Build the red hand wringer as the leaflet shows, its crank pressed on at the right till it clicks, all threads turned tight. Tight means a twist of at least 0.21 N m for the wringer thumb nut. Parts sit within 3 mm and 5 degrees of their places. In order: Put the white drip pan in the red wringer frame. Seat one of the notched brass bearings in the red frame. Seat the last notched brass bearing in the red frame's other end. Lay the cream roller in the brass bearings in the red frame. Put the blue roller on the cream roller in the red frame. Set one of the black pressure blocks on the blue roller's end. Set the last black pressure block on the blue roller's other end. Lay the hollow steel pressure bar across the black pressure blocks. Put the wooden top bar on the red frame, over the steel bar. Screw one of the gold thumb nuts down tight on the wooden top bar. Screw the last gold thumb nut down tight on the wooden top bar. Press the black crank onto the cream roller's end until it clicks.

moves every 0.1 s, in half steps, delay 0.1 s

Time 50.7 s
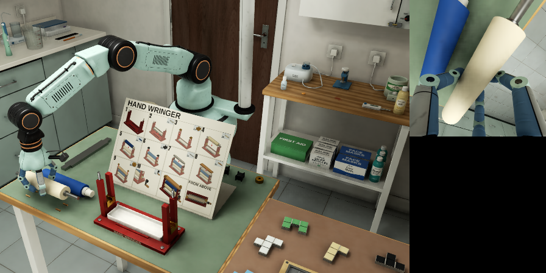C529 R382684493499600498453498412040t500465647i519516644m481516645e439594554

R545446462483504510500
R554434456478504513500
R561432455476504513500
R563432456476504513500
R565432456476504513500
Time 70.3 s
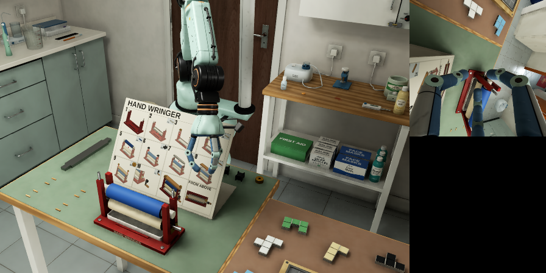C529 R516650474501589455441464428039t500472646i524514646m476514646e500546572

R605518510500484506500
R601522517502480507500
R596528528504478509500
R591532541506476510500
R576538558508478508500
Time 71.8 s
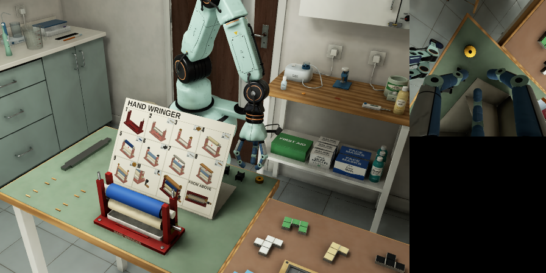C529 R551681526498598479467479408040t500472646i524514646m476514647e520547574

R481524549510506502500
R485518533508506502500
R490512522506504501500
R495508513504502499500
R499506506
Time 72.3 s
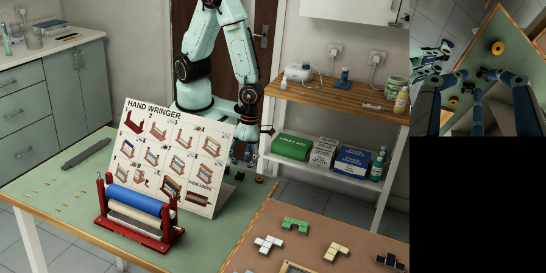C529 R547686537495599486463486408040t500472646i524514646m476514647e521548574

R500504502502500500500
hold
hold
R499508498
R497518495502500500500
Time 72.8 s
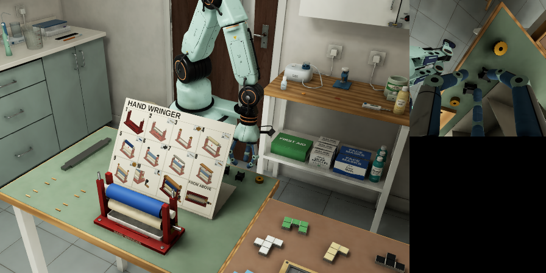C529 R547687538495599488463487408040t500472646i524514646m476514647e521548574

R497528495
R497534495
R499528498
R500518498
R500508498
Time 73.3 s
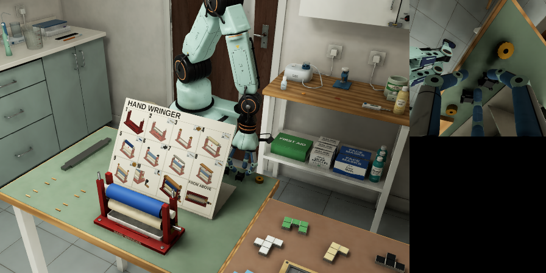C529 R546694537495599489463487408040t500472646i524514646m476514647e524553568

hold
hold
R500500502t500505500i496498500m504498500
hold
R500500500t500505500i496498500m504498500
Rt500505500i496498500m504498500
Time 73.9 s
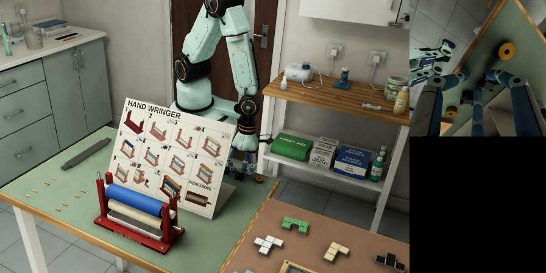C529 R546695537495599488463487408033t500476646i522512646m479512647e525553567

Rt500501500i499500500m501500500
Rt500503499i495498498m505497498
Rt500503499i495497498
Rt500504499i494497498m506496498
hold
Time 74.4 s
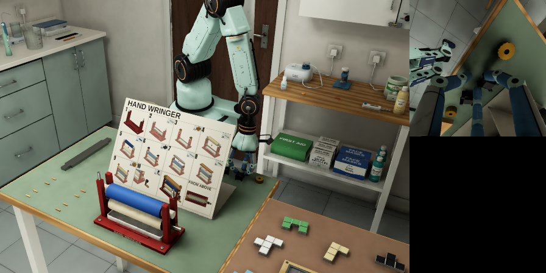C529 R546695537495599488463487408026t500481646i519510646m481510646e525553567

hold
R500498500
R500488500
R500476500
R500472500
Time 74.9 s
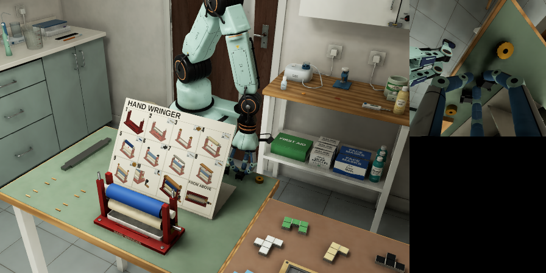C529 R546693537495599488463487408023t500483645i519509646m481508646e524553568

R500474500
R500482500
R500490500
hold
hold
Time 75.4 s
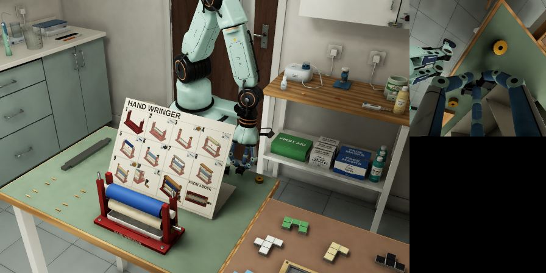C529 R546688537495599488463487408023t500483645i519509646m481508646e521549572

hold
R498486500501498496500
R494470500500498492500
R481448503499498487500
R467428506500496484500
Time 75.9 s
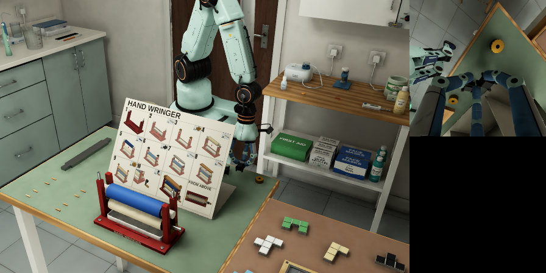C529 R545684537499599488464489408023t500483645i519509646m481508646e518547575

R457416508496494483500
R448412510494492484500
R443414513491490487500
R441414514488490489500
R441416514487490495500
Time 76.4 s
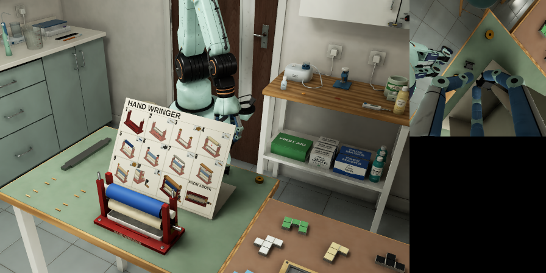C529 R532660539516597483468488406023t500483645i519509646m481508646e498535599

R441418512486490499500
R439416512483490502500
R438416509483490504500
R437418505481490510500
R435420498480492515500
